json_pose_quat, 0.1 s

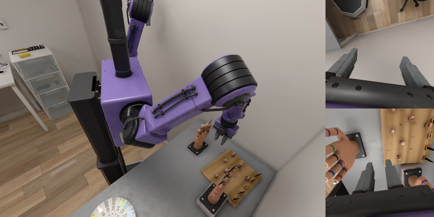R 457 -205 201, -1 1 -100, 42 -91 -1, 27. L 250 499 598, 0 0 -100, 0 100 0, 94. Base. Camera 45 -566 816, 22 72 -66, 96 -28 1
{"right": {"position": [0.457, -0.205, 0.201], "rotation": [0.004, -0.977, -0.214, 0.003], "gripper": 0.027}, "left": {"position": [0.250, 0.499, 0.598], "rotation": [0.000, 0.000, 1.000, 0.000], "gripper": 0.094}, "base": [0.000, 0.000, 0.000]}

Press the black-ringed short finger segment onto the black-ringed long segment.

{"right": {"position": [0.479, -0.261, 0.139], "rotation": [0.000, -0.977, -0.215, 0.001]}, "left": {"position": [0.250, 0.500, 0.598]}}
